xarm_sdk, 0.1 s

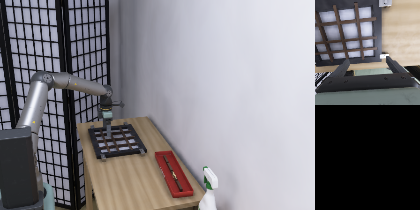R 454 -416 135, 0 0 -100, -100 0 0, 110. Camera -1236 -128 938, 88 -30 -36, -32 -95 3
arm.set_servo_cartesian([453.7, -415.8, 134.8, -180.0, -0.1, -90.0])
arm.set_gripper_position(850)

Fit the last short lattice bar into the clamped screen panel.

arm.set_servo_cartesian([449.4, -412.0, 142.8, -180.2, 0.1, -90.1])
